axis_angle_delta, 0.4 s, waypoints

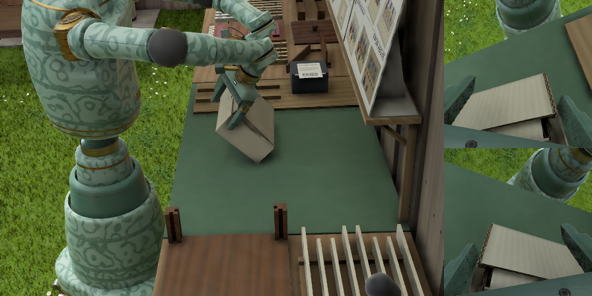R 433 -220 950, -53 9 -84, -42 84 35, 101. L 438 -54 950, -52 -8 -85, 45 83 -35, 101. Base. Camera 556 -1766 1759, -8 86 -51, 100 5 -7

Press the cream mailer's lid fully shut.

right position: -2.2 1.1 -1.2; rotation: 0.23 -0.97 0.07 8.5; gripper: 10.0
left position: -2.2 -0.2 -1.2; rotation: -0.24 -0.96 -0.11 8.3; gripper: 10.0
base: 0.0 0.0 0.0
